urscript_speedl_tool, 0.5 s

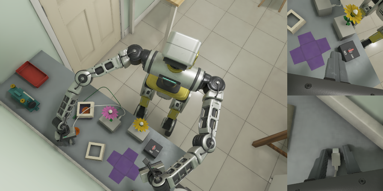R -365 1321 241, 10 93 -34, -96 0 -28, 31. L 87 1051 107, -20 81 54, 94 0 35, 0. Base. Camera 1338, 6 91 40, 100 -7 0

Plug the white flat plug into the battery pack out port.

speedl(in_tool([-0.005, 0.001, -0.009, 0.00, 0.18, -0.01]), a=5) # right
rq_move(183) # right
speedl(in_tool([0.000, 0.000, 0.000, 0.00, 0.00, 0.00]), a=5) # left
rq_move(255) # left
set_base([0.000, 0.000, 0.000])
